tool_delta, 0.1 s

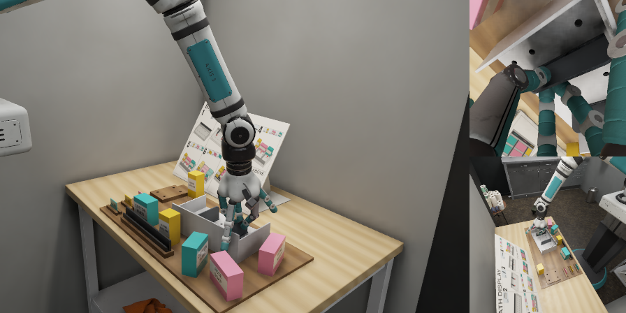R 36 449 823, 8 99 13, -76 -2 65, 1, tips 0 -8 146, 98 -32 141, 6 7 147, -6 6 148, -96 -31 142. Base. Camera 518, 1 32 95, 100 -4 0

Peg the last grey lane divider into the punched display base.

R500500501500500500499t500499500i501500500l500500500 B500500500
